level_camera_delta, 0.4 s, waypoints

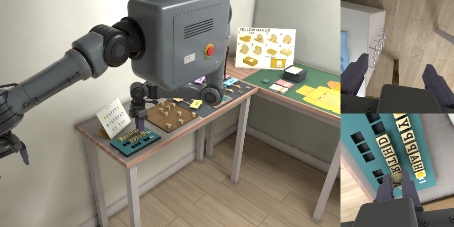R -153 906 1322, 0 100 0, -55 0 84, 18. L -586 792 895, 0 100 0, 71 0 71, 94. Base. Camera 977, 0 53 85, 100 0 0

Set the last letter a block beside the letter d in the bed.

R444507443499479501482 L500500500 B500500500
